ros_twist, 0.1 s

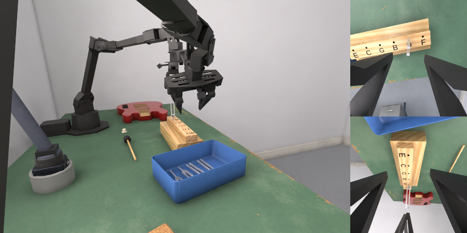R 385 -56 175, 10 50 -86, -100 4 -9, 60. L 415 158 206, -2 2 -100, 33 94 1, 44. Camera 152 -547 302, 34 90 -27, 93 -36 -4

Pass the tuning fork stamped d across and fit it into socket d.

right_twist: {linear: {x: 0.000, y: 0.000, z: 0.000}, angular: {x: 0.00, y: 0.00, z: 0.00}}
right_gripper: {position: 0.060}
left_twist: {linear: {x: -0.002, y: 0.002, z: 0.135}, angular: {x: 0.00, y: 0.00, z: 0.00}}
left_gripper: {position: 0.044}
